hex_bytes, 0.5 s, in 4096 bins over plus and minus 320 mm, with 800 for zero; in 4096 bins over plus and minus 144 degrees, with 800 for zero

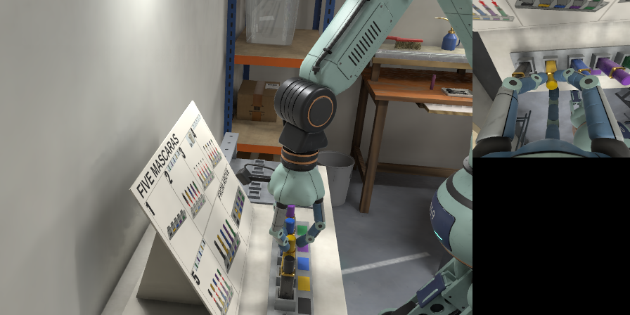R 115 463 690, 0 100 0, 64 0 77, 18, tips 0 -16 146, 16 4 145, -12 13 146. Base. Camera 559, 2 41 91, 100 -4 0

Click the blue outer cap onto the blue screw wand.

8008017FA800800800C388007C980081882B8067D27FF801800800800
